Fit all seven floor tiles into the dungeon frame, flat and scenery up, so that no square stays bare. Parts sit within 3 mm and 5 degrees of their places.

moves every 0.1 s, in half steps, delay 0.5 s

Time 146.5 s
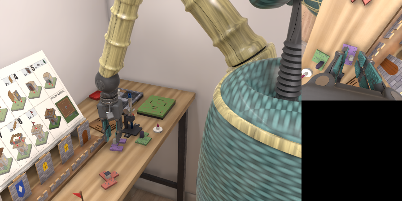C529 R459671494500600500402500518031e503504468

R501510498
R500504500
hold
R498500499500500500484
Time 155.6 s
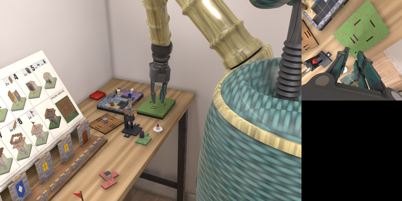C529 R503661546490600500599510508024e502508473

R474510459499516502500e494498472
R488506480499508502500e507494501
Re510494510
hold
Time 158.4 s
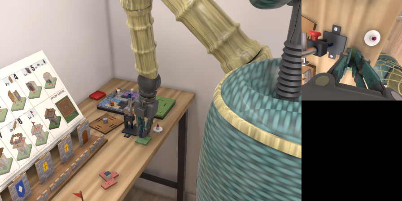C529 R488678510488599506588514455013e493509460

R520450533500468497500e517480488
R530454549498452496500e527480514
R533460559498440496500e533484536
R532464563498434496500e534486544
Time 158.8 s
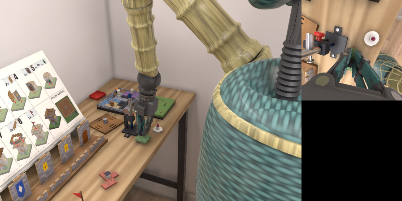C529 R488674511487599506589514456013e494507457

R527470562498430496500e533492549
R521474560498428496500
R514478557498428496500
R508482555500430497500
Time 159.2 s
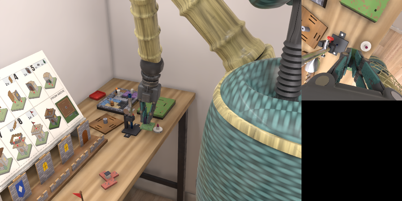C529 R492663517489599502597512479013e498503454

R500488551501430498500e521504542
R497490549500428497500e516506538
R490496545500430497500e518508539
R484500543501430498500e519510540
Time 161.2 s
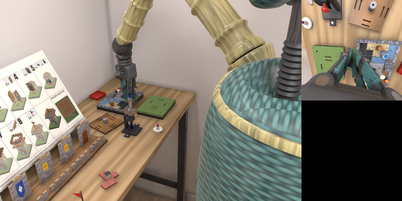C529 R470664563507600496421508560013e515517501

hold
hold
hold
hold
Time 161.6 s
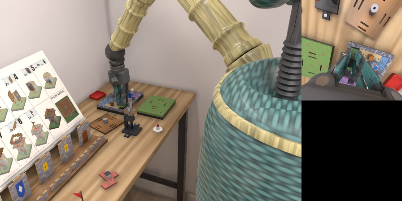C529 R463671564507600496410508544013e513523506

hold
hold
hold
R498498499500502503500
R498498499501502506500
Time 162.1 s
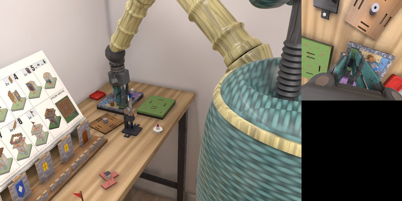C529 R463671564507600497410507543013e513523506

R500498500501500506500
R500500500502500504500
hold
R498500499502500501500
hold
R501498498
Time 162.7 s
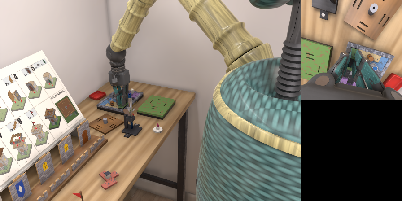C529 R463671564504600497410505544013e514523506

hold
hold
hold
hold
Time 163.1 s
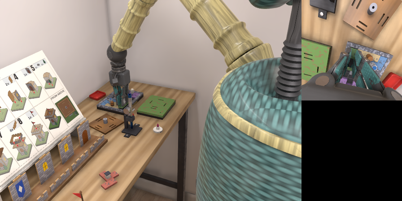C529 R462671564502600498410503544013e515522507

hold
R500500500
R500502500
R500506500
R498508499
R500508497
R500506497
R500506497
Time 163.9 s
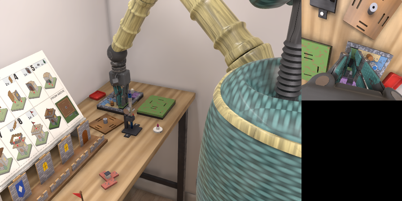C529 R463671564502600498410503544013e515522507

hold
R500502500
hold
R501500498
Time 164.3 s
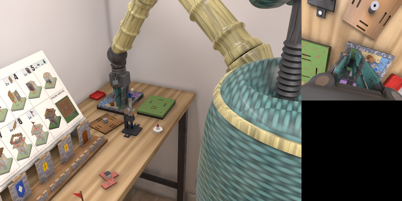C529 R463673564502600498410503544013e514524507

hold
hold
R501500498500500500510
R501500498500500500508
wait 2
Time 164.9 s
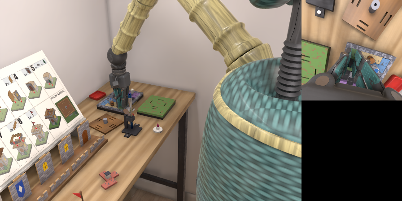C529 R462674564502600499410503544013e514524508

R498488499
R498468499
R498450493
R494440485500502500500e511464473
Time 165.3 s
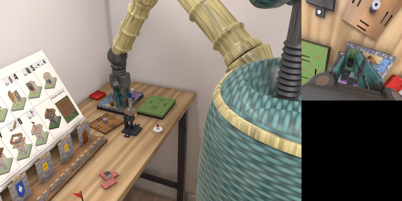C529 R463674564502600499410503544021e514524508

R486438469500504500510e504460460
R475442447500506500500e495458448
R467448426500508500500e488456437
R463454405500508500500e481456427
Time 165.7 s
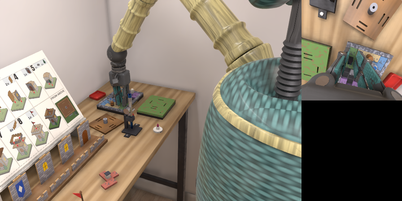C529 R462670564502600499410503544021e515522507

R463460392500510500500e477458419
R465466389500512500500
R471476388500510500500
R475484386500510500500
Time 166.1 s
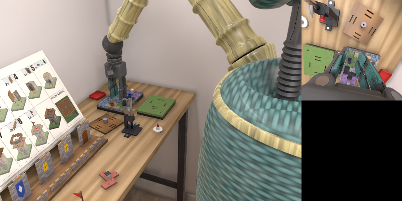C529 R458657555502600498412502547031e516513498

R481492386500512500500e480476418
R485498386500512500500e480480418
R491510386500510500500e483486425
R496520385499510502500e483490428
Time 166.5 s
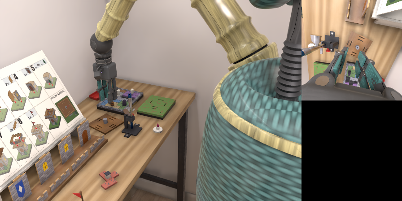C529 R450649531501600499416502554031e512504481

R503528386499512502500e482494432
R509534385500512500500e481498434
R512540385500512500500e479504436
R516544386499510502500e480506438
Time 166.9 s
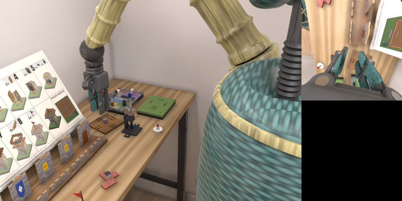C529 R446648506501600500421501561031e507498462

R522546388499510502500e480508441
R526544393500510500500e481508450
R526542409500510500500e487510474
R522538430e487510494
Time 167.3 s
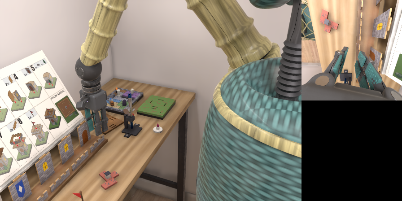C529 R447656477501600500427500569031e501497441

R515530456497504500500e488510506
R509522476e489510514
R503514490e493508515
Re498502509
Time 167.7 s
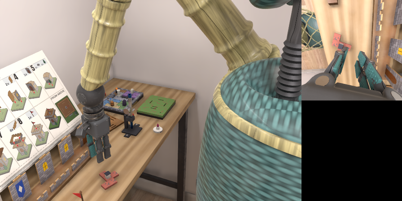C529 R452665456501600501432500573031e498498431

R500500500
hold
hold
hold
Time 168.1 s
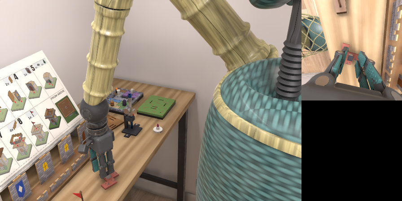C529 R455671447500600500434500575031e495501430

R500506500
R498514499
R498520499
R498524499
R501522498
R501516498502500501494
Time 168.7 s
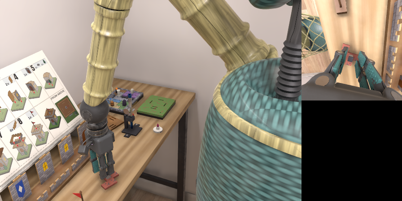C529 R455672447500600500434500575031e494502432

R500510500
R500504500
hold
R500500500500500500485
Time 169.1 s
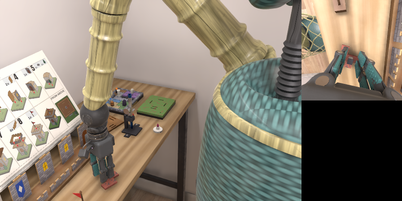C529 R454676447500600500434500575031e491504433

hold
hold
hold
hold
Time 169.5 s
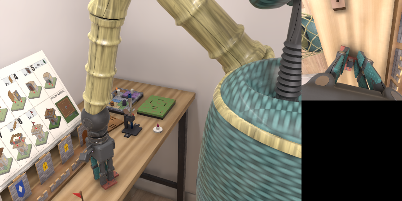C529 R454678447500600500434500575025e490506433

hold
R500480503
R499458512
R492440532500498500500
R485432557498496499500
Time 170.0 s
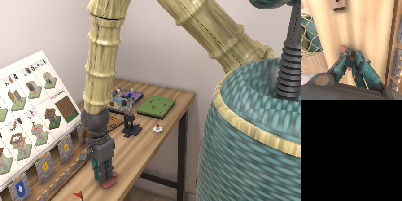C529 R454678447500600500434500575014e489506433

R479430585498492499500
R476432605500490500500
R477436617500490500500e538482555
R483444619501490498500e531488558
